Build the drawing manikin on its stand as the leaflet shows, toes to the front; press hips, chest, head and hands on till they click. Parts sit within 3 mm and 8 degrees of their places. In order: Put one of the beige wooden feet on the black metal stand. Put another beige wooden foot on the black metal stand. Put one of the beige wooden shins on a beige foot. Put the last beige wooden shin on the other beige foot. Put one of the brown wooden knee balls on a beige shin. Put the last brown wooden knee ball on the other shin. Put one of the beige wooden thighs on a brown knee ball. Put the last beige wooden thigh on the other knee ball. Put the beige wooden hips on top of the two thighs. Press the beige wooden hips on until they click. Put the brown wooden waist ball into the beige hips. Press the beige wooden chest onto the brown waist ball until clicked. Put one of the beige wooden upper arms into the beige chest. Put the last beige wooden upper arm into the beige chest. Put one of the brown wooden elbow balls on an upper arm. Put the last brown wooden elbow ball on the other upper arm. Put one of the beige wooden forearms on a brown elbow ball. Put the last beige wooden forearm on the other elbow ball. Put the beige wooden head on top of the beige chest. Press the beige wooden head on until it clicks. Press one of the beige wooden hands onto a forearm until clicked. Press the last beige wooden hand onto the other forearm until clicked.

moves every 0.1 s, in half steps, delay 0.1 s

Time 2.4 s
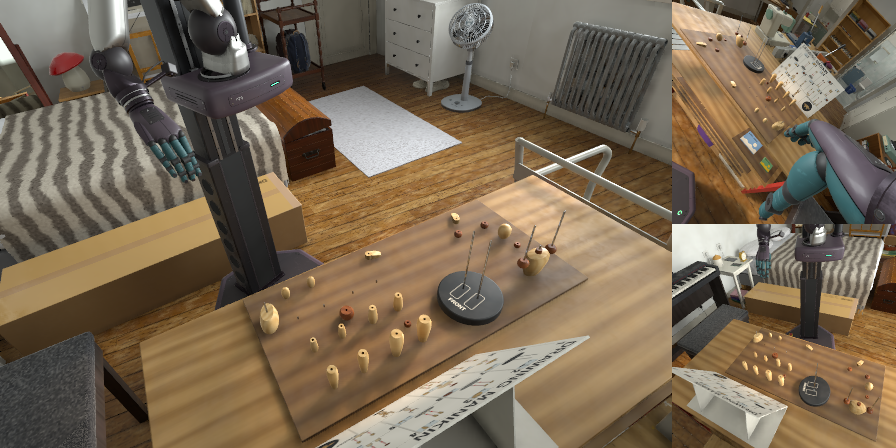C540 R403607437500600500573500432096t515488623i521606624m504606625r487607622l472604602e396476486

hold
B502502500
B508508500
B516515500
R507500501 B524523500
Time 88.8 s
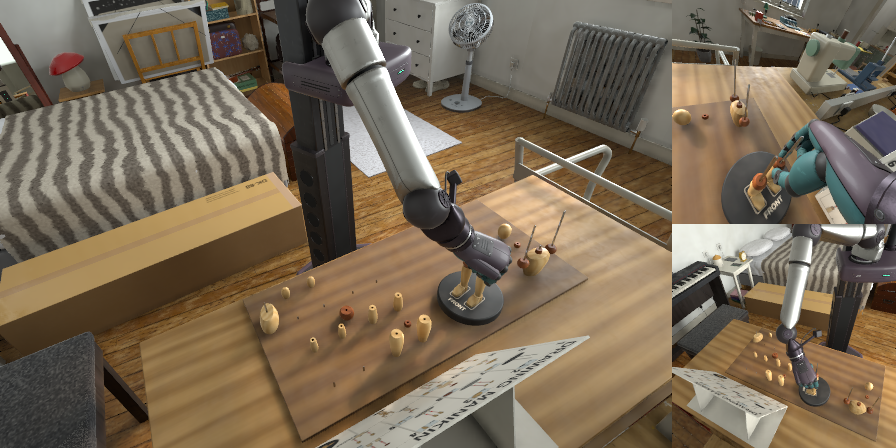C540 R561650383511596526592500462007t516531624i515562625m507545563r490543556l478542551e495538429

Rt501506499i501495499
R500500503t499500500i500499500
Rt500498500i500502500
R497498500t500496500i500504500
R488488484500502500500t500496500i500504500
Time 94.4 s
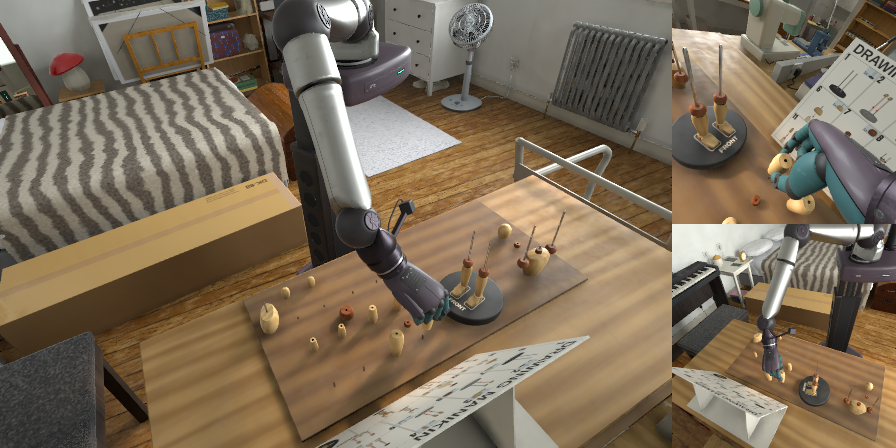C540 R532652366513598516576500435013t515527624i515565625m507544563r490542557l478541551e482536432

R573392545500478500500
R576392547500476500500
R576392547500476500500
R577394549501476499500
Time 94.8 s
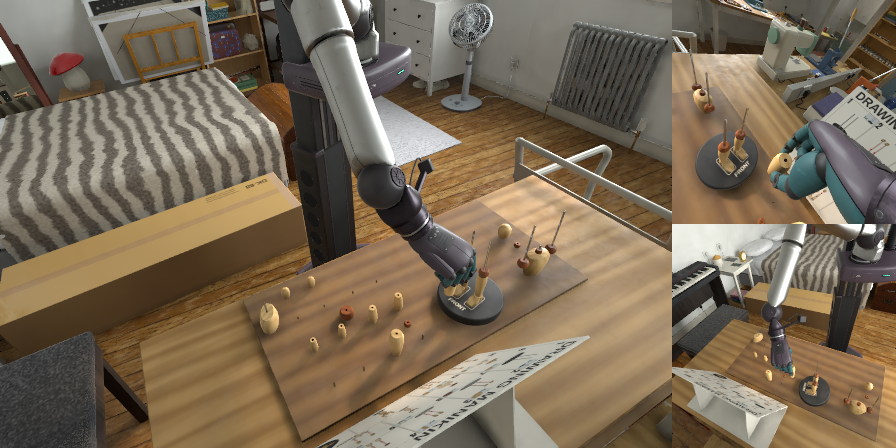C540 R543634373511598517583500445013t515527624i515565625m507545563r490543556l478541551e487521436

R576396547501476499500
R572408546501478499500
R566426541500480500500
R550458532500486500500
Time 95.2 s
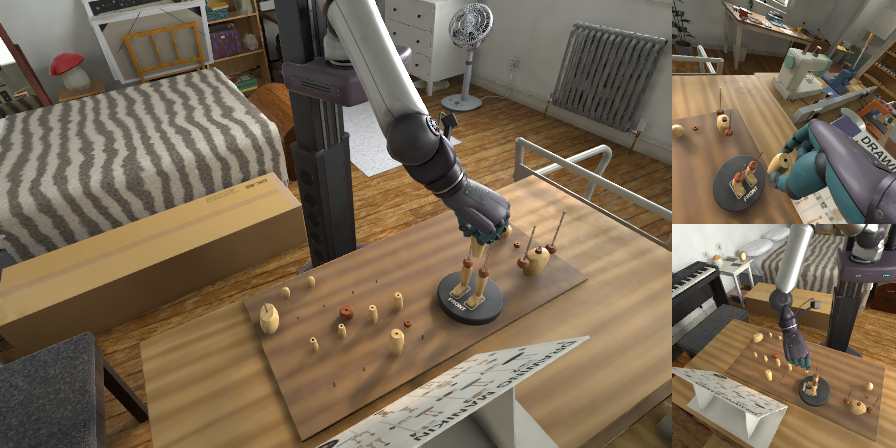C540 R556617380509598518590499457013t515527624i515565625m507545563r490543556l478541551e493510441

R529492518
R510510509500496500500
R502512504
hold
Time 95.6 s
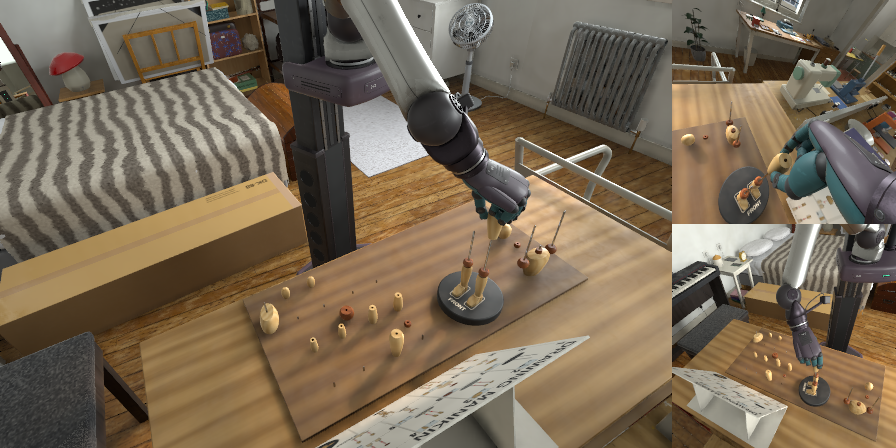C540 R561616383508598519592500461013t515527624i515565625m507545563r490543556l478541551e495510441

hold
hold
R500500503
R500502503502500504500
R501504501502500507500
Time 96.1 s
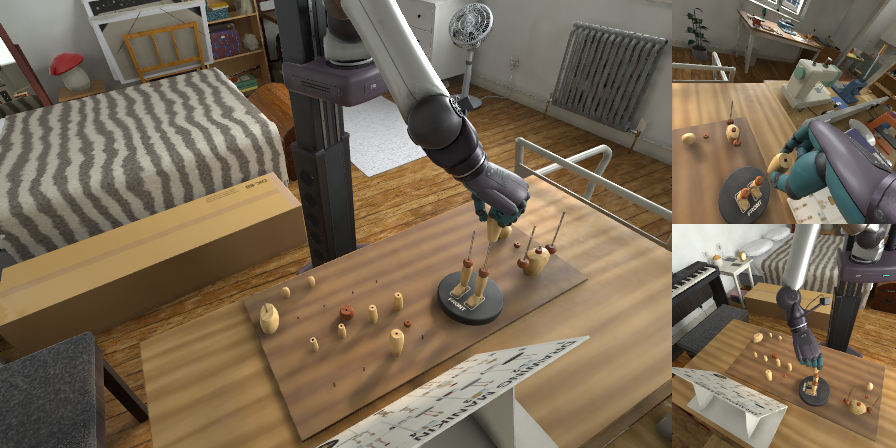C540 R561616383508598519592500461013t515527624i515565625m507545563r490543556l478541551e496510440

R503506503
R503508503502500504500
R500508503
R499508501
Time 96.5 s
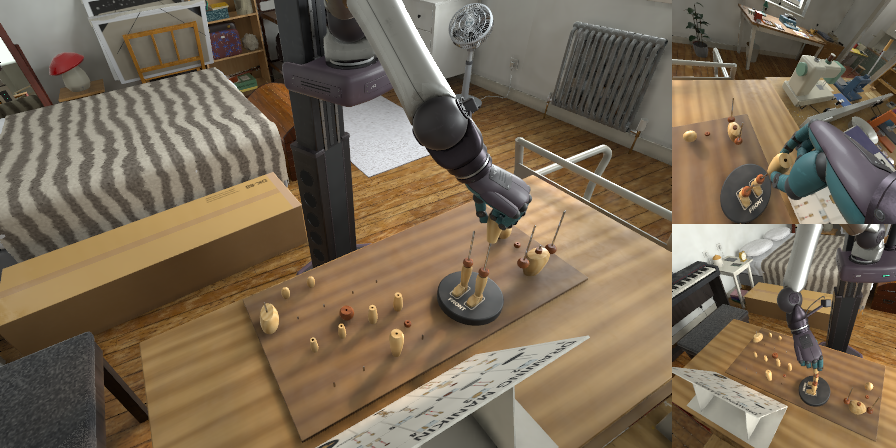C540 R561618383505598520592503461013t515527624i515565625m507545563r490543556l478541551e498511440

R497508503
R499508504
hold
R500502503
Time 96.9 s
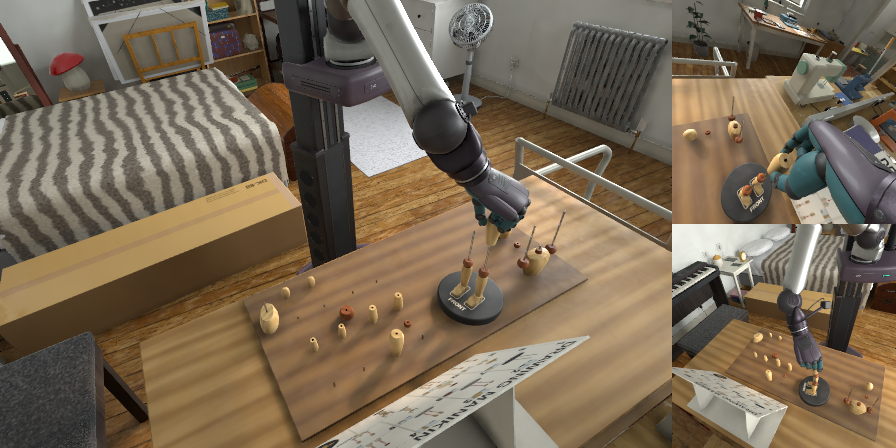C540 R561619383505598520592504461013t515527624i515565625m507545563r490543556l478541551e498512439

hold
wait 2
R500510503t500512497l500501500
R500524503
R500544503
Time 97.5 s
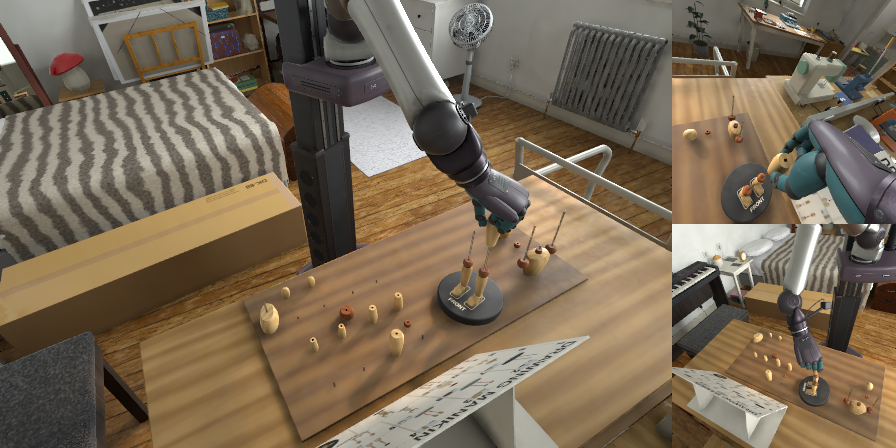C540 R561620383505598520592504461013t515527624i515565625m507545563r490543556l478542551e498513439

R499558501
R499568501
R499568501
R500558503
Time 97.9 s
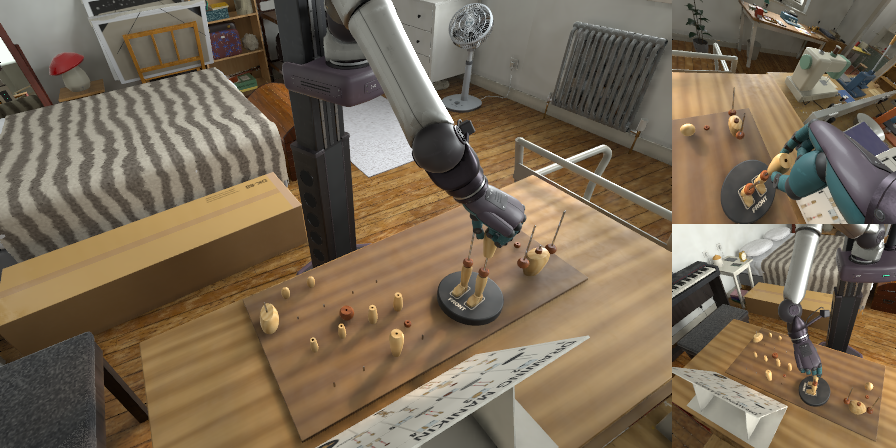C540 R561630383505598520592504462013t515527624i515565625m507545563r490543556l478542551e498520435

R499544501
R499524501
hold
R500502503
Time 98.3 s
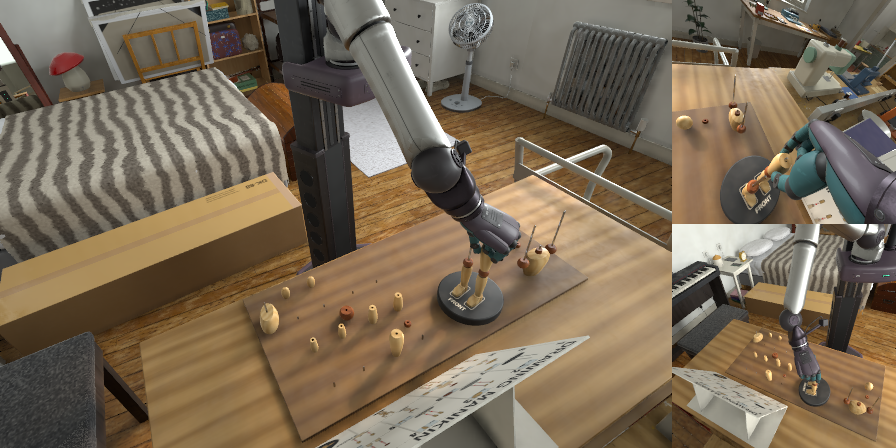C540 R561637383505598520592504462013t515527624i515566625m507545563r490543556l478542551e497524433

hold
hold
Rt501506499i501494499
R499500501t501500500i500500501
Rt500498500i500502500
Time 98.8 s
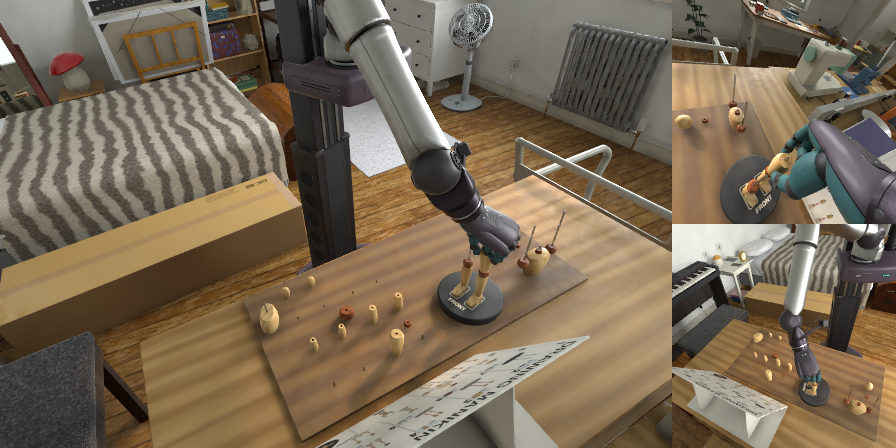C540 R561637383505598520592504461014t515526624i515567626m507545563r490543556l478542551e497524433

R497498500t500496500i500504500
R489490485498500496500t500492500i500508499m500499503r500499502l500499501
R477482466497502492500t500494500m500499507r500500504l501498505
R451486450497512494500i500504500m500498507r500499505l500499503
